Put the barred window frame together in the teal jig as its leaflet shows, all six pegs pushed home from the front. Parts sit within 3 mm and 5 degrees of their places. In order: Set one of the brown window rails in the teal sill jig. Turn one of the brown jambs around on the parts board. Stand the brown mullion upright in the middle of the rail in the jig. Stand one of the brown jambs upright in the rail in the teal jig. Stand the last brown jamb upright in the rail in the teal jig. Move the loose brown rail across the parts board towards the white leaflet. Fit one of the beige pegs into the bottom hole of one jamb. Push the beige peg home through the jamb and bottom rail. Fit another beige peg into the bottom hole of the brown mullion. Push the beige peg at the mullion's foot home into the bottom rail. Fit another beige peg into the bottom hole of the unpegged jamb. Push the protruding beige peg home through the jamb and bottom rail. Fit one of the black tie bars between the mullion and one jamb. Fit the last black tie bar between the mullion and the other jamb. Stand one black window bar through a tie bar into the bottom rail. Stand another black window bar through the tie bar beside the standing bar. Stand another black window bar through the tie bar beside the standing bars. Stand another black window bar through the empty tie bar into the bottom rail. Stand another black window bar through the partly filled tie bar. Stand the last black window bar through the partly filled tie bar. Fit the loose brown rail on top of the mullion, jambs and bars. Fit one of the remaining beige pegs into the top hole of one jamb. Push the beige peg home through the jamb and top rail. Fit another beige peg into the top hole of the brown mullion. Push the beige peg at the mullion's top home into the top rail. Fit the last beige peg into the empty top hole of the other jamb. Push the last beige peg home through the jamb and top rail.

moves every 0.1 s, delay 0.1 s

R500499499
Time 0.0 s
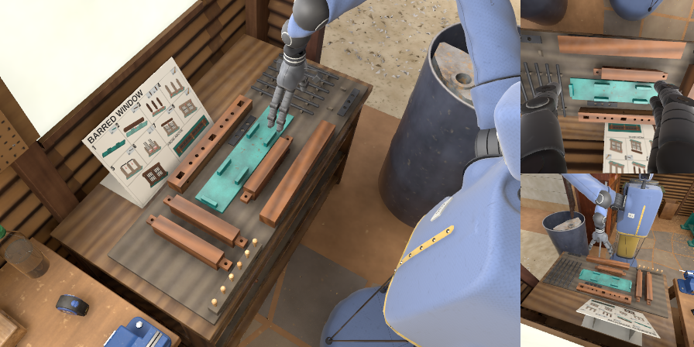C556 R524741474499600500448500414152t500408677i515590678m485590678e621624514

hold
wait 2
Re499499503
hold
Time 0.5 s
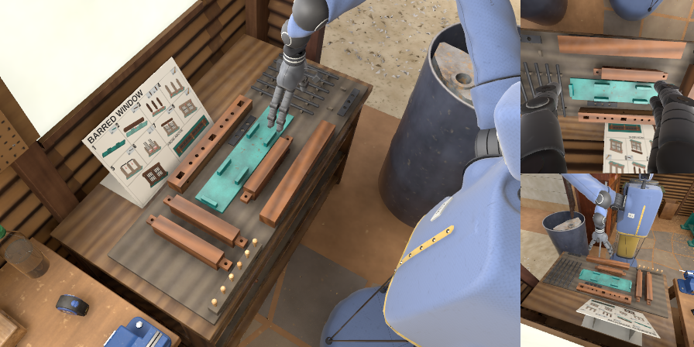C556 R524741474499600500448499414152t500408677i515590678m485590678e621625514

R501499498e498498503
R501500498e498498504
Re497497504
Re497498504
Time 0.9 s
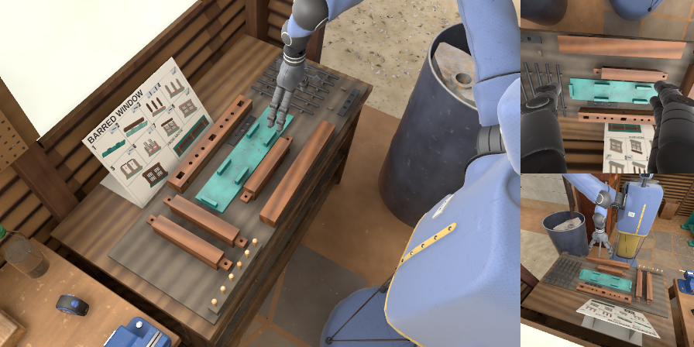C556 R524740474499600500448499414152t500408677i515590678m485590678e620622515

Re497497504
Re497496504
Re497495505
Re496495505
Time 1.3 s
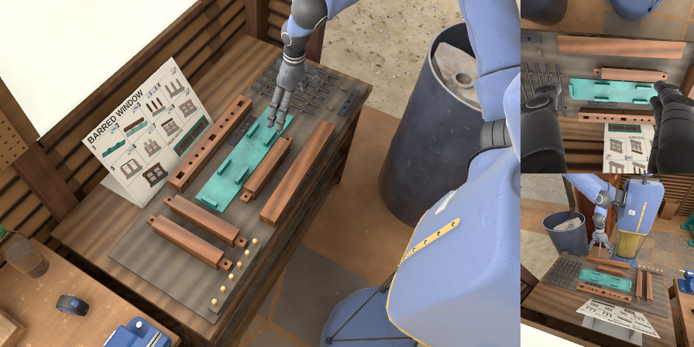C556 R524741474499600500448500414152t500408677i515590678m485590678e619620516

Re495494505
Re495494505
Re495493505
Re495493505
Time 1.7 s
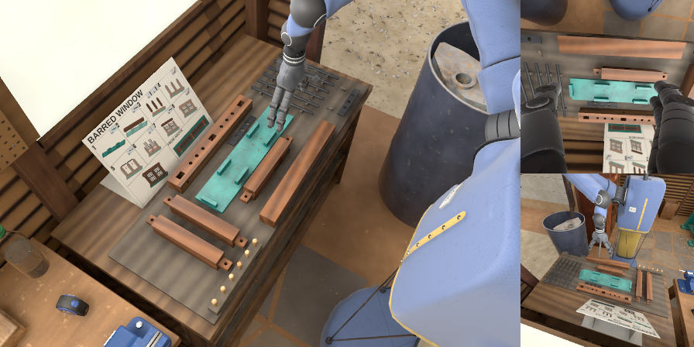C556 R524741474500600500448500414152t500408677i515590678m485590678e616616517

Re495493505
Re495493505
Re494493505
Re494493505
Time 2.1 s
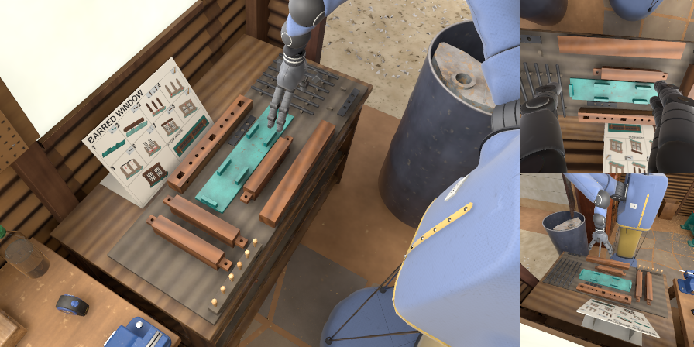C556 R524741474500600500448500414152t500408677i515590678m485590678e613612519

Re494493505
Re494493505
Re494493505
Re494493505
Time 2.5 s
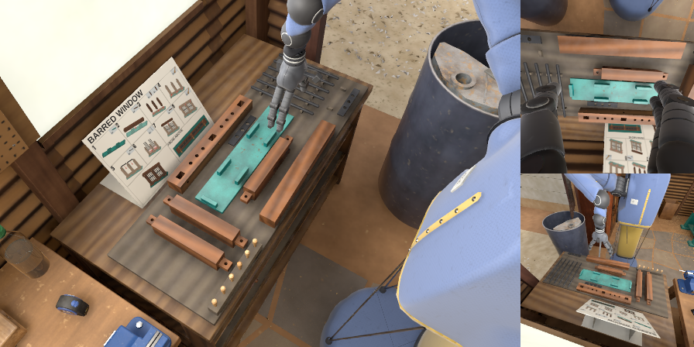C556 R524741474500600500448500414152t500408677i515590678m485590678e610608520

Re494493504
Re494494504
Re495494504
Re495494504
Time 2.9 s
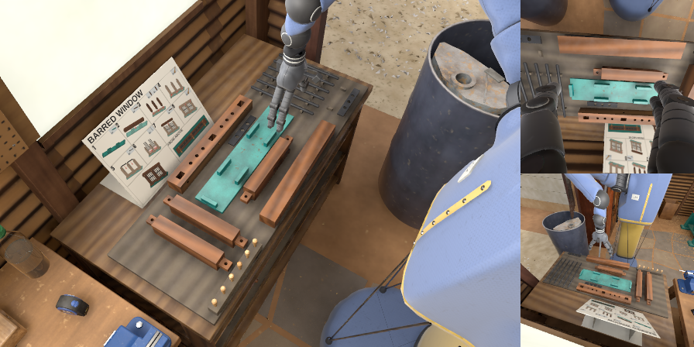C556 R524741474500600500448500414152t500408677i515590678m485590678e607604522

Re495494504
Re494493503
Re494494503
Re495494503
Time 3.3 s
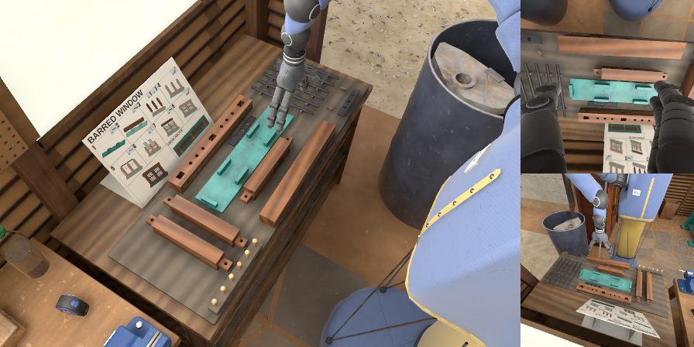C556 R524741474500600500448500414152t500408677i515590678m485590678e604600523

Re495495503
Re495495503
Re495495503
Re495495503
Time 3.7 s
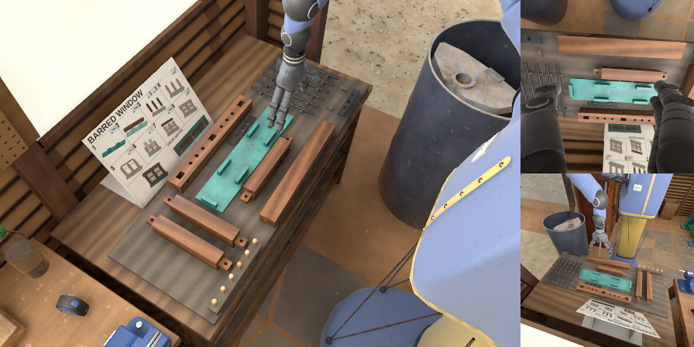C556 R524741474500600500448500414152t500408677i515590678m485590678e601596523

Re495494503
Re495494503
Re495494502
Re495495502
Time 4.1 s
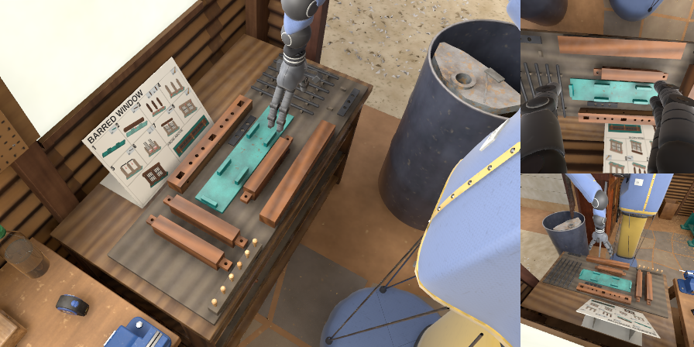C556 R524741474500600500448500414152t500408677i515590678m485590678e598593524

Re495495502
Re495494502
Re496496502
Re498497502
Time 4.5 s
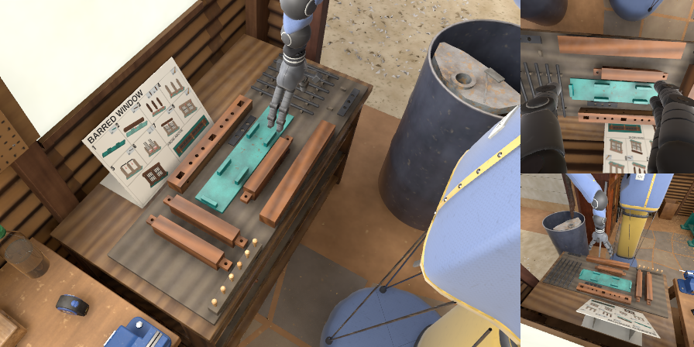C556 R524741474500600500448500414152t500408677i515590678m485590678e595590524

R501498498e498497501
Re499497501
Re499498501
Re498498501
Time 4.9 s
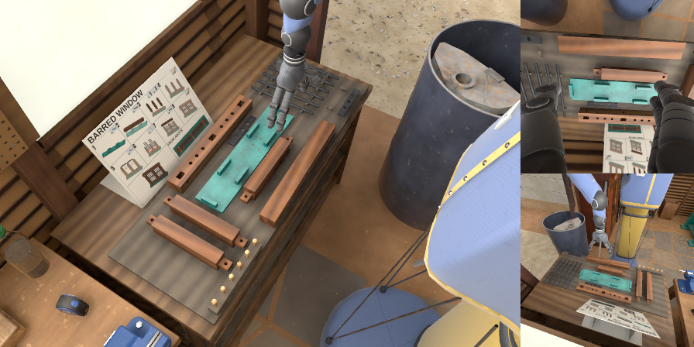C556 R524741474500600500448500414152t500408677i515590678m485590678e593588524

hold
Re500500502
hold
R500497499
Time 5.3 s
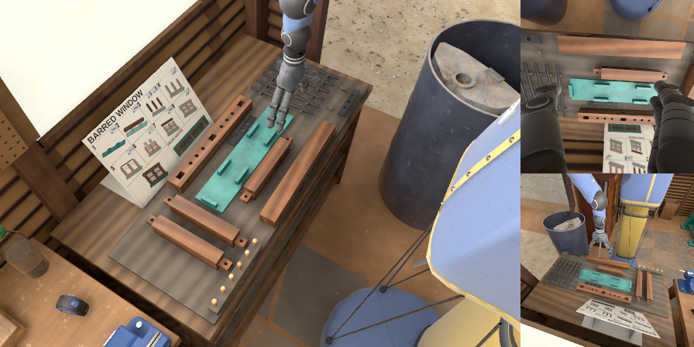C556 R524741474500600500448500414152t500408677i515590678m485590678e592587524

Re501500501
hold
hold
hold
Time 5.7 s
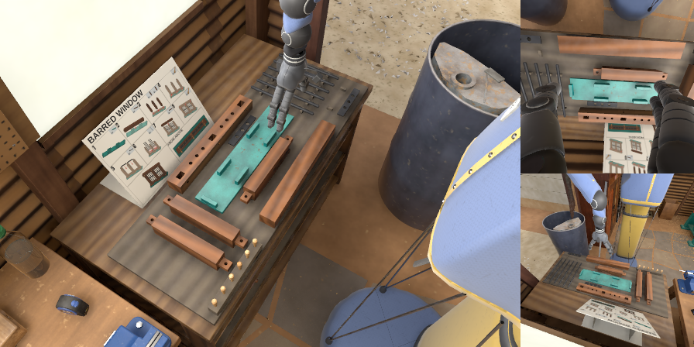C556 R524741474499600500448500414152t500408677i515590678m485590678e591586524

hold
B500498502
B500491510
B500481522
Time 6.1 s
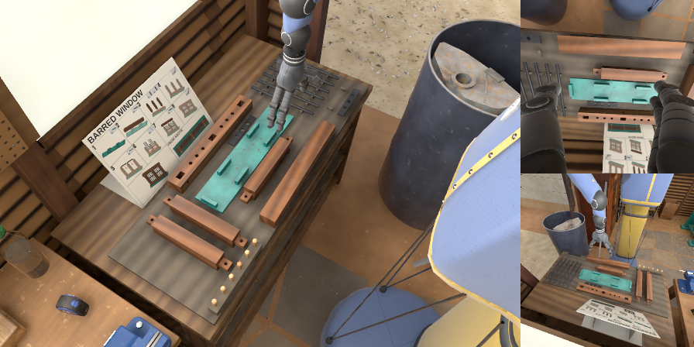C556 R523741474499600500449500414152t500408677i515590678m485590678e591586524

B501473532
B501470535
B501474530
B500483520
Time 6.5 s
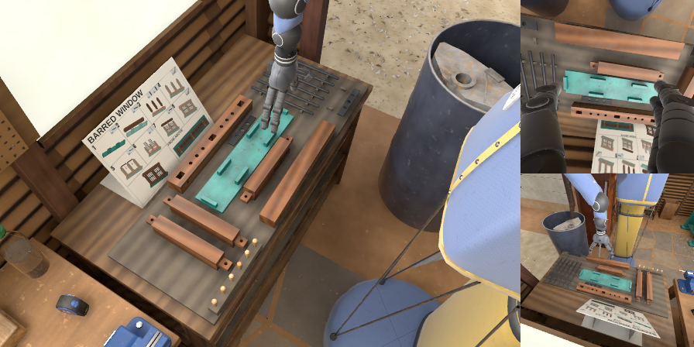C556 R517741474499600500457499410152t500408677i515590678m485590678e581586529

hold
hold
hold
hold
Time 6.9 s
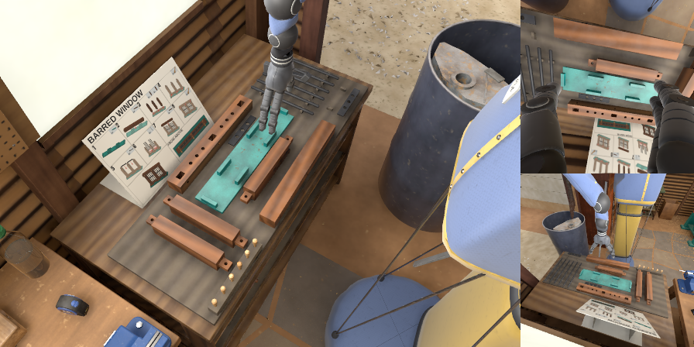C556 R515740472499600500459500409152t500408677i515590678m485590678e576586530

hold
R495503503500495500500t500502500i500498500m500498500e501512503
R486506502500490500500t500511500i500489500m500489500e498522503
R477509502500484500500t500512500i500488500m500488500e497530503
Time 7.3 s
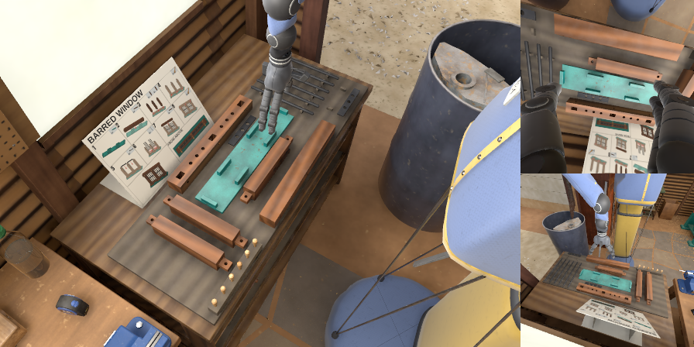C556 R513741473500600500464500407152t500410677i515588678m485588678e576587531

R470512503500478500500t500510499i500490499m500490499e494536501
R466516504500475500500t500508499i500490499m500490499e489535497
R463517506500473501500t500506500i500489500m500489500e488533495
R462518507500472501500t500506500i500488500m500488500e482524490
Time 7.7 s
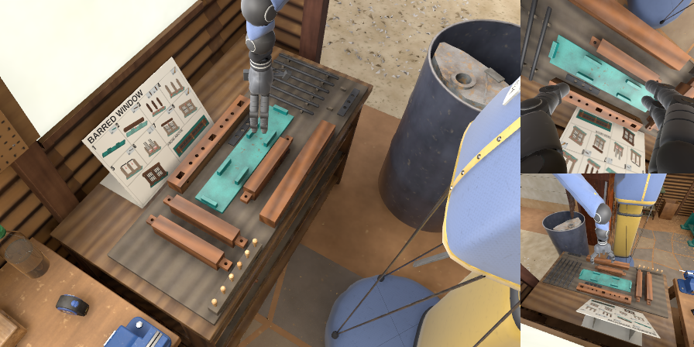C556 R500748476501600499497499400126t500424676i515572678m485572678e572601531

R462517507501472501500t500507500i500488500m500488500e475513484
R461516506501472502500t500507500i500488500m500488500
R463519505500472501500t500508500i500488500m500488500
R462516507500472501500t500508500i500488500m500488500
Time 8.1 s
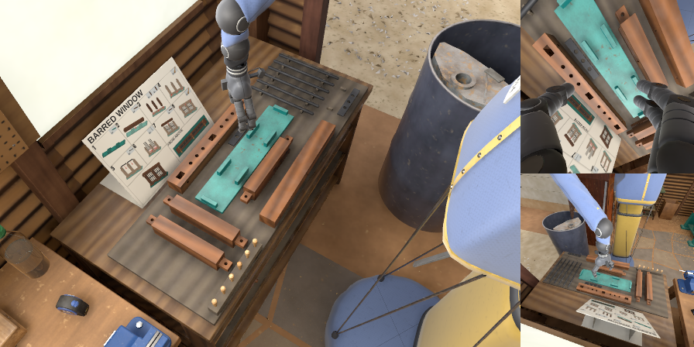C556 R483757479500600499539499408103t500433677i515558678m485558678e562608524

R462516508501472501500t500509500i500495500m500495500
R462517507501472502500t500509500i500495500m500495500e475519477
R464518506500473501500t500510500e476523476
R472522505500479501500t500509500i500497500m500497500e479526478
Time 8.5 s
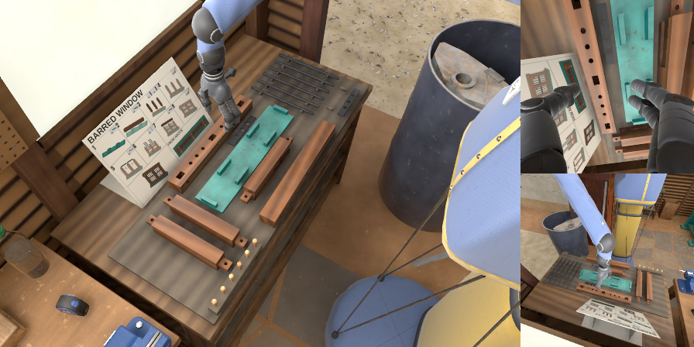C556 R466765483501600499574499432083t500443677i515549678m485549678e550613513

R479525503501485502500t500501500i500496500m500496500e488532484
R490524500501492502500t500508499i500491499m500491499e494530490
R498519499501497501500t500502500i500499500m500499500
R501508499t500510499i500496500m500496500
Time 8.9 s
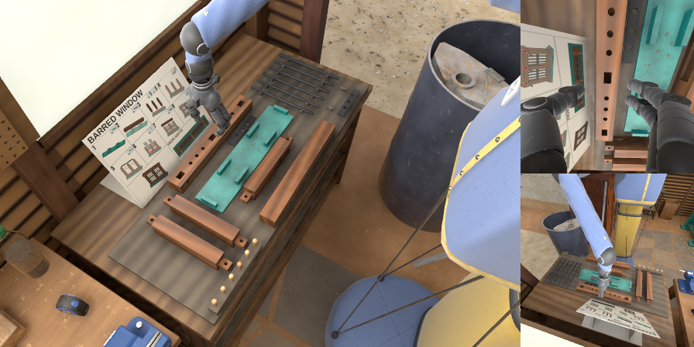C556 R458776485500600499585499448068t500452676i515542678m485542678e544624506

Rt500499500i500504500m500504500
Rt500499500
Ri500504500m500504500
R500499499500500500500
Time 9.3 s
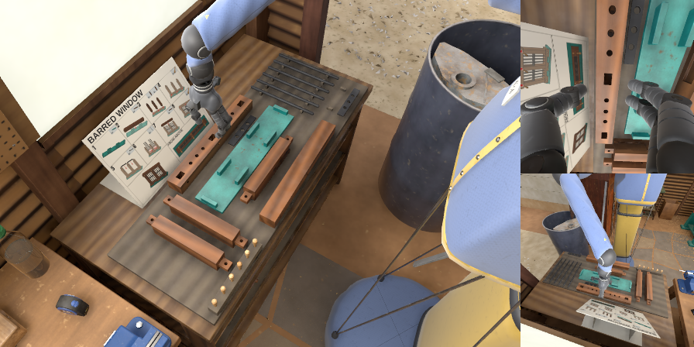C556 R458777485500600500585500448070t500453676i515545678m485545678e544625506

Rt500499500
hold
hold
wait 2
R501497498
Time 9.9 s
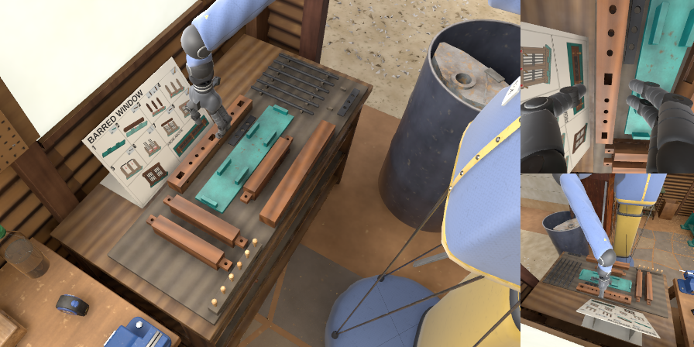C556 R458777485500600500585500448072t500452676i515546678m485546678e544626505

R501496497
hold
hold
R502507500
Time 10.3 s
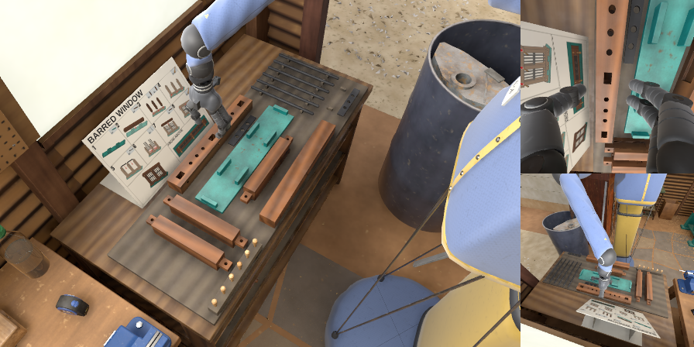C556 R458777484500600500585500448072t500452676i515546678m485546678e544625506

R502515500
R502522500
R501526500
R502527499
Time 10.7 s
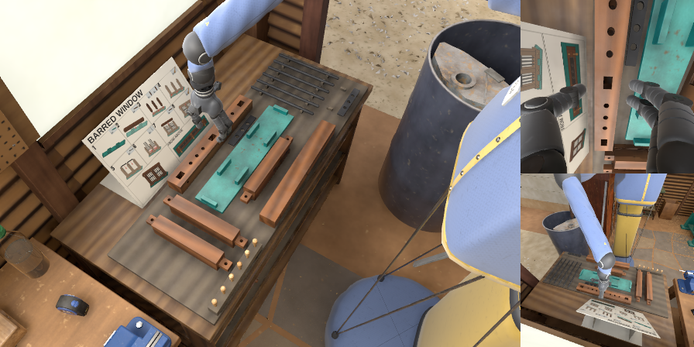C556 R459784485500600500585499448072t500452676i515546678m485546678e544630504

R501523499
R501518499
R501513499
R501506499
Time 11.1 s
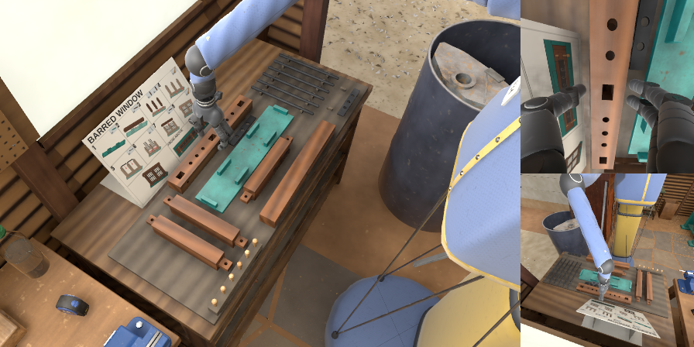C556 R459795485500600500585499448072t500452676i515546678m485546678e542638501

hold
hold
Rt500504500i500496500m500496500
Rt500505500i500495500m500495500
R500499499t500505500i500495500m500495500
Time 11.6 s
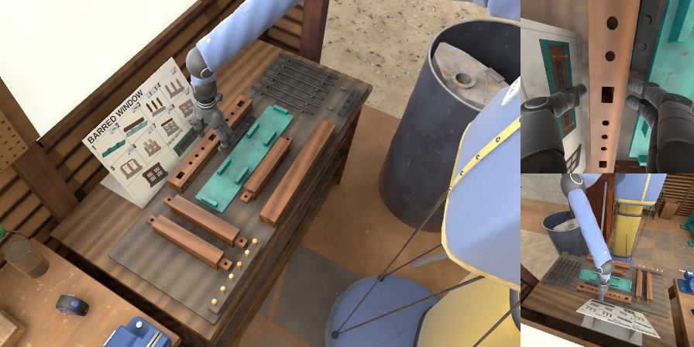C556 R459796485500600500585500448068t500454676i515545678m485545678e542639500

Rt500505500i500495500m500495500
Rt500505500i500495500m500495500
Rt500505500i500495500m500495500
Rt500505500i500495500m500495500
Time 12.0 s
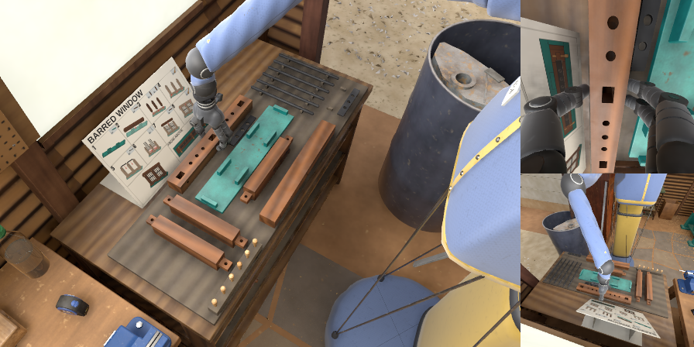C556 R459796485500600500585500448056t500460676i515539678m485539678e542640500

Rt500505500i500500501m500501500
Rt500504499i500497499m500497499
Rt500514497i500489498m500489498
Rt500522493i500481495m500481496
Rt500524492i500480495m500480495
R501496498t500526492i500479495m500479495
R501486499
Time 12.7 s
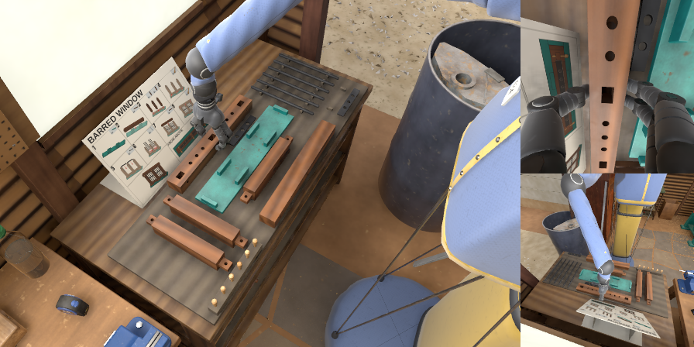C556 R459796485500600500585500448050t500464676i515536678m485536678e542640500

R504474499
R515465496t500525492e509475517
R529464491e516473524
R538474487e518483524
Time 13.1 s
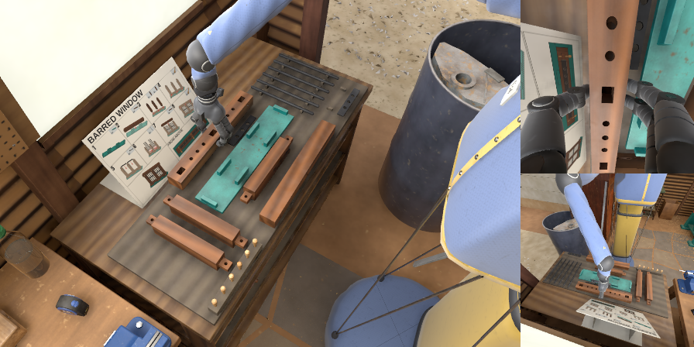C556 R462788485500600500585500448049t500464676i515536678m485536678e545633505

R542487485e517493520
R534497486e513498513
R521500489
R509500494
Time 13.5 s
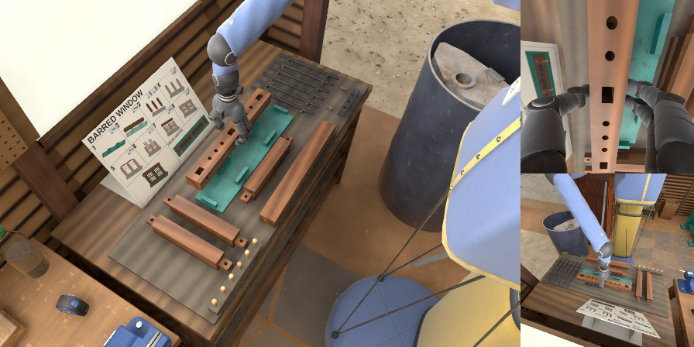C556 R478782479499600500585501448049t500464676i515536678m485536678e554626515

R503498497
hold
hold
hold
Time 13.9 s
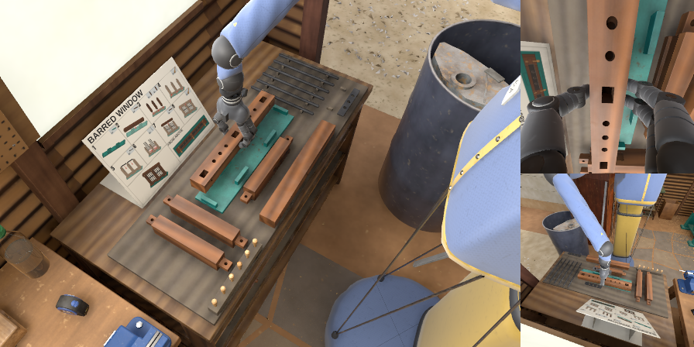C556 R480783478500600500585500448049t500464676i515536678m485536678e554627516

hold
hold
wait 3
R507497495500501500500e506510504
R514497490499501500500e513516509
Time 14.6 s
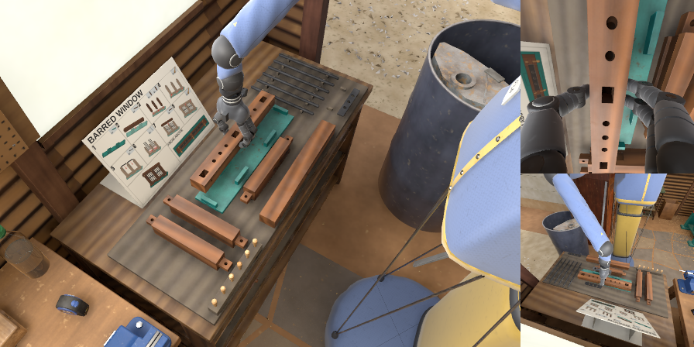C556 R480783478500600500585500448049t500464676i515536678m485536678e555627516

R520497487499501500500e514513510
R521497487499501500500e509506507
R516501489
R509503493499500499500
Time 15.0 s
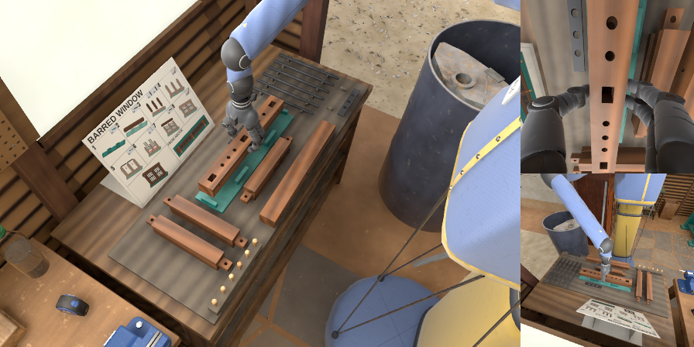C556 R488783473500600498585499447049t500464676i515536678m485536678e560631520

R504502496
hold
hold
hold
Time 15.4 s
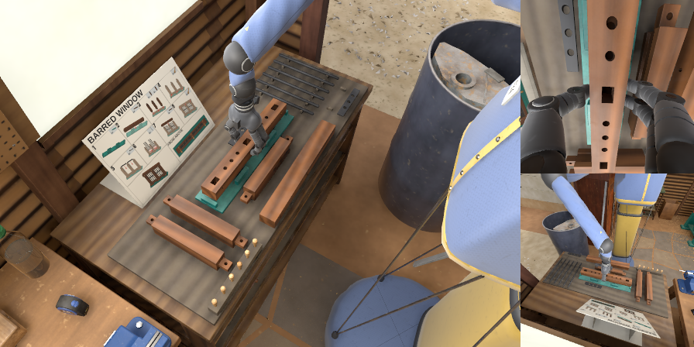C556 R490785472501600497585498447049t500464676i515536678m485536678e561632520

hold
R501498498
R500500498
R500500499
R500500499
